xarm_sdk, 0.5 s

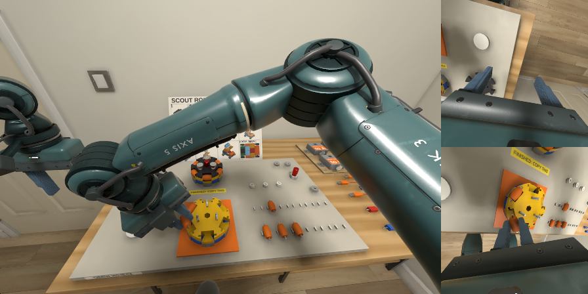R 322 67 103, 20 -36 -91, 46 -79 41, 19. L 385 323 157, 0 0 -100, 0 100 0, 90. Base. Head -4 32. Camera 118 -5 425, 84 -6 -53, -7 -100 0
right.set_servo_cartesian([322.4, 66.7, 103.2, 156.0, 0.4, 30.1])
right.set_gripper_position(143)
left.set_servo_cartesian([385.5, 323.3, 157.5, -180.0, 0.0, -179.8])
left.set_gripper_position(692)
base.move(0.0, 0.0, 0.0)
head.move(-4.0, 32.1)

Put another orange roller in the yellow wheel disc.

right.set_servo_cartesian([323.4, 69.1, 85.3, 155.7, 0.0, 30.6])
right.set_gripper_position(81)
left.set_servo_cartesian([385.7, 322.6, 157.6, -180.0, 0.0, -179.8])
base.move(-0.2, 0.0, 0.0)
head.move(-3.9, 32.3)
